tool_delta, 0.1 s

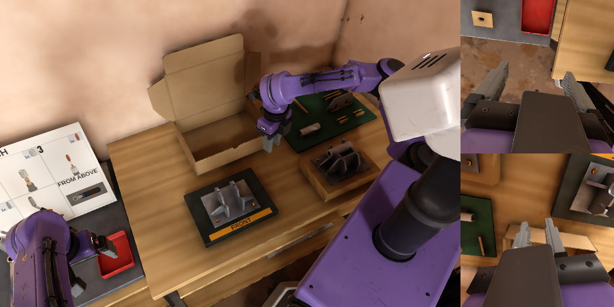R 94 706 581, -1 100 0, -67 -1 -74, 28. L -350 695 238, -1 99 14, 92 -5 38, 94. Base. Camera 860, -3 79 61, 100 4 0

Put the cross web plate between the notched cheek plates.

R504450504501501527500 L500500500 B500500500
